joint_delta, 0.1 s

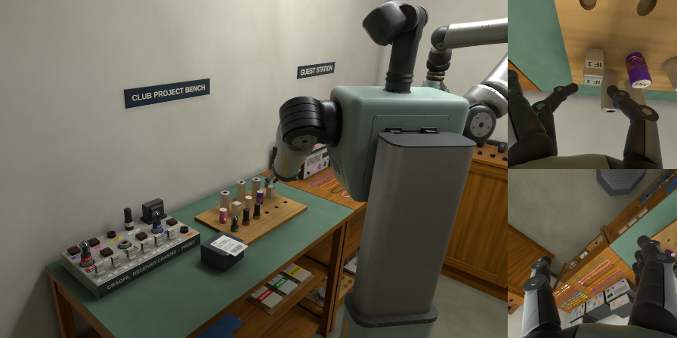R joints -9 137 24 121 -69 44 54, 416 -340 500, 0 0 -100, 0 100 0, 126, tips 0 -75 145, 23 74 147, 0 74 147, -23 74 147. L joints 44 -3 -34 46 23 -73 -42, 752 162 101, 38 32 -87, -66 75 -1, 44, tips 0 32 145, 23 -102 129, 0 -30 147, -23 -102 129. Torso joints 870. Base. Camera -843 501 845, 91 -14 -38, -14 -99 4

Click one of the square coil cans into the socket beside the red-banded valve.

L499495500486498512506498t500499500i500500500m500502500r500500500 B500500500
